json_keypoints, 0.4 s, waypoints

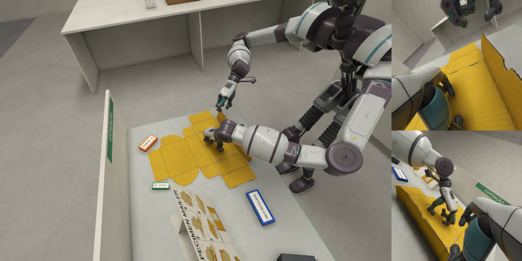R 657 -120 117, 30 13 -95, 83 46 32, 30, tips 25 23 134, 24 93 135, 8 55 93. L 776 7 1, 1 -2 -100, -33 94 -2, 31, tips 25 -21 132, 25 -91 134, 8 -54 93. Base. Camera 1062 719 904, -19 -68 -71, -94 34 -8
{"right": {"points": [620.7, -135.6, 230.7, 635.8, -131.7, 109.1, 677.3, -108.5, 125.4], "thumb": [24.6, 23.1, 133.6], "index": [24.4, 92.9, 134.9], "middle": [8.1, 54.6, 93.0]}, "left": {"points": [774.4, 9.6, 121.2, 767.2, 31.5, 0.7, 784.2, -16.8, 1.8], "thumb": [24.6, -21.3, 132.5], "index": [24.7, -91.3, 134.2], "middle": [8.5, -54.5, 92.6]}, "base": [0.0, 0.0, 0.000]}

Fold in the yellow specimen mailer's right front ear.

{"right": {"points": [606.2, -160.7, 202.2, 614.3, -150.7, 80.3, 644.2, -113.0, 95.9], "thumb": [24.5, 23.4, 133.3], "index": [24.4, 92.9, 135.0], "middle": [9.1, 54.6, 92.8]}, "left": {"points": [774.3, 8.9, 101.6, 765.5, 36.4, -18.3, 784.0, -17.5, -18.5], "thumb": [24.3, -20.6, 133.5], "index": [21.6, -102.8, 140.3]}, "base": [-0.2, -0.1, 0.000]}
